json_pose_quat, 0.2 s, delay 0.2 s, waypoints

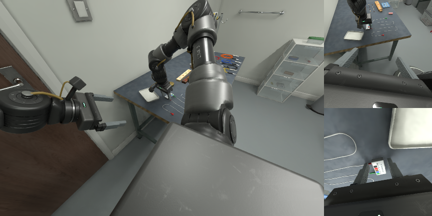R 363 -632 25, -9 -30 -95, 96 -28 0, 52. L 379 -237 215, -22 -79 -58, -86 43 -26, 110. Camera 90 -73 499, 35 -63 -69, -87 -48 0
{"right": {"position": [0.363, -0.632, 0.025], "rotation": [0.093, 0.791, 0.592, -0.128], "gripper": 0.052}, "left": {"position": [0.379, -0.237, 0.215], "rotation": [0.316, 0.416, -0.785, 0.333], "gripper": 0.110}}

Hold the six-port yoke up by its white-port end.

{"right": {"position": [0.363, -0.632, 0.021], "rotation": [0.094, 0.791, 0.592, -0.128], "gripper": 0.012}, "left": {"position": [0.378, -0.237, 0.215], "rotation": [0.314, 0.414, -0.786, 0.334]}}
